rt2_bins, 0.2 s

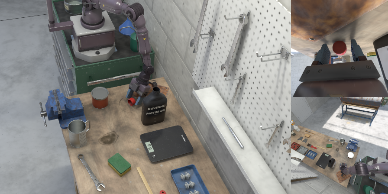R 395 108 30, 21 -45 -87, 91 42 0, 60. Camera 1670 -395 1460, -64 28 -72, 34 94 7

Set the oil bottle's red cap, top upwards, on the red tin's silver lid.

0 128 127 124 128 128 128 93
